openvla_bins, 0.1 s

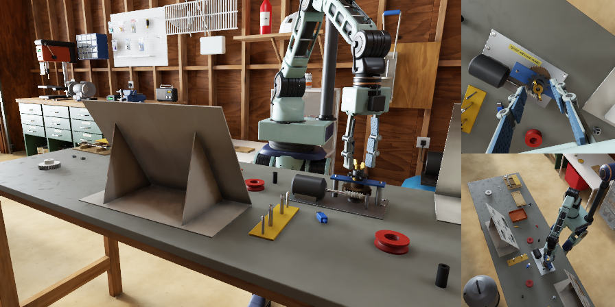R 331 15 808, 0 97 23, 97 -6 24, 51. Base. Camera 322, 0 -97 -24

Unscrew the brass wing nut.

128 128 128 129 169 138 94 128 128 128
